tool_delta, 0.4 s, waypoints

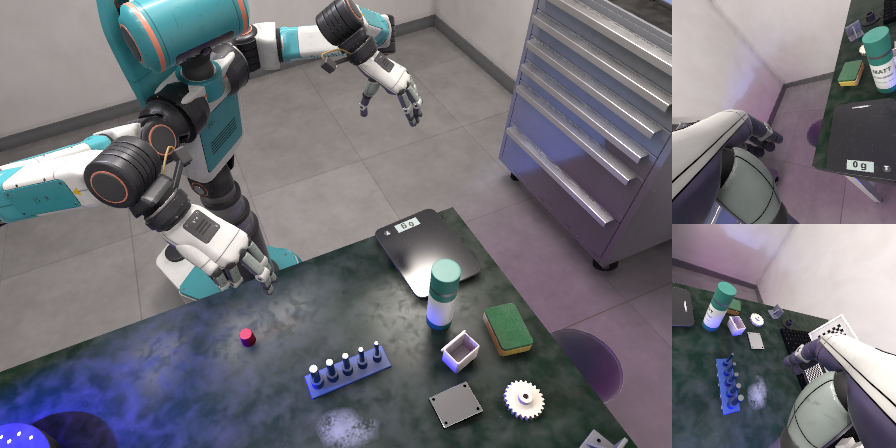R -204 577 407, 0 100 0, 91 0 -41, 93, tips 15 -10 122, 24 103 119, 6 105 123, -9 32 82, -19 33 75. L 57 630 833, 0 100 0, -91 0 41, 93, tips 15 10 122, 21 -103 119, 4 -105 123, -13 -106 119, -28 -102 98. Camera 1660, -7 76 65, 100 9 0

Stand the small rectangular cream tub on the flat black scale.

R487504528498498492496t500505500i500496501m500495500r500499496l502499496 L500500501
